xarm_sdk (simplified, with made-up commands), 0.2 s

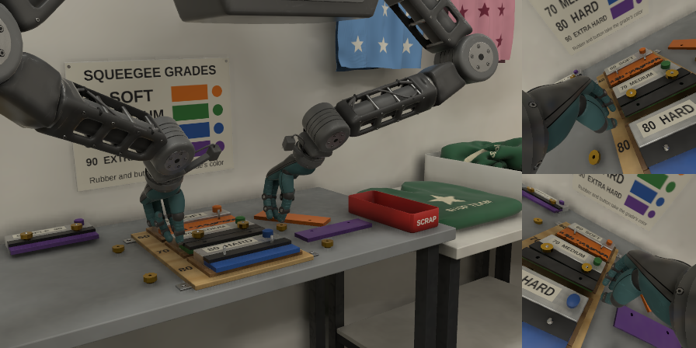R 126 -87 912, 1 17 -99, 100 -6 0, 14, tips 15 32 125, 24 61 125, 6 61 125, -10 40 66. L 140 143 912, -1 -17 -99, -100 6 0, 13, tips 15 -33 124, 24 -61 126, 6 -61 126, -10 -40 66. Base. Camera -773 578 1236, 80 -56 -21, -58 -82 -3
right.set_servo_cartesian([125.6, -87.3, 912.0, 179.8, -9.9, 86.5])
right.set_gripper_position(122)
right.move_thumb(15.2, 32.2, 124.5)
right.move_index(23.7, 61.3, 125.4)
right.move_middle(6.5, 60.7, 125.4)
right.move_ring(-9.9, 40.3, 65.8)
left.set_servo_cartesian([139.8, 142.9, 912.5, -180.0, -9.8, -93.2])
left.set_gripper_position(116)
left.move_thumb(15.2, -32.9, 124.4)
left.move_index(24.1, -61.1, 125.5)
left.move_middle(5.9, -60.8, 125.7)
left.move_ring(-10.0, -40.4, 65.9)
base.move(0.0, 0.0, 0.0)

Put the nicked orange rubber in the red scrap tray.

right.set_servo_cartesian([160.6, -88.7, 918.0, 179.8, -9.9, 86.5])
right.move_thumb(15.2, 32.4, 124.5)
right.move_index(23.7, 61.4, 125.4)
right.move_middle(6.5, 61.3, 124.7)
right.move_ring(-9.9, 40.0, 65.8)
left.set_servo_cartesian([176.6, 138.3, 918.5, -179.9, -9.8, -93.7])
left.set_gripper_position(120)
left.move_thumb(15.2, -33.2, 123.9)
left.move_index(24.1, -61.3, 126.0)
left.move_middle(5.9, -60.4, 125.2)
left.move_ring(-10.0, -40.3, 65.1)
base.move(-0.1, -0.1, 0.0)
